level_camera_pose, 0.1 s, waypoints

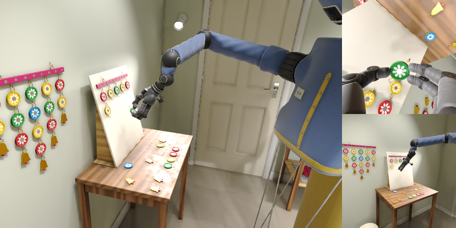R -178 424 1147, -64 75 15, 22 36 -91, 39, tips 0 -31 159, 15 30 160, -15 30 160. Base. Camera 720, 2 35 94, 100 -6 0
R456606537436575515522536409039t500500500i500500500m500500500 B500500500

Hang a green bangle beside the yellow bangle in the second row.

R449602540429569516518540410024t500510496i500492497m500492497 B500501500
